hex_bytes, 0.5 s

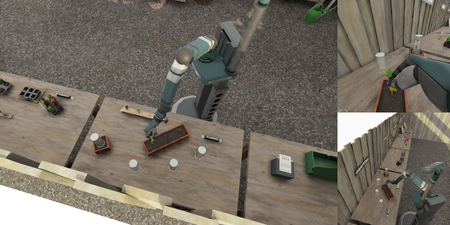R -85 1229 425, 14 72 -68, -98 0 -19, 0, tips 15 38 124, 17 53 126, 6 44 66. Base. Camera 1376, 2 89 46, 100 -2 0

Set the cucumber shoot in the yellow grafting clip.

7AC805849800800800FFF800800800800800800800800800800800800
